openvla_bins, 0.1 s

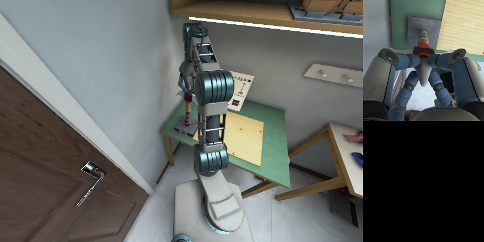R 44 -185 689, 0 64 77, 44 69 -57, 25, tips 0 -21 157, 21 0 156, 0 22 157, -23 0 157. Base. Camera 772, 0 -64 -77

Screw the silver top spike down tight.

128 128 128 128 128 128 48 128 126 128 130 128 128 128 130 128 126 128 128 128 128 128
